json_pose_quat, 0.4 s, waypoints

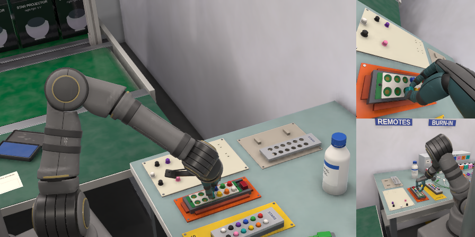R 429 -10 38, 1 1 -100, 77 64 2, 3, tips 13 28 105, 13 49 106, 5 37 60. Base. Camera -159 -921 965, 41 73 -55, 84 -53 -8
{"arm": {"position": [0.429, -0.010, 0.038], "rotation": [0.003, 0.423, 0.906, 0.008], "gripper": 0.003, "thumb": [0.013, 0.028, 0.105], "index": [0.013, 0.049, 0.106], "middle": [0.005, 0.037, 0.060]}, "base": [0.000, 0.000, 0.000]}

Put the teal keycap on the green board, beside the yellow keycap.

{"arm": {"position": [0.430, -0.010, 0.031], "gripper": 0.006, "thumb": [0.013, 0.025, 0.105], "index": [0.013, 0.052, 0.106]}}
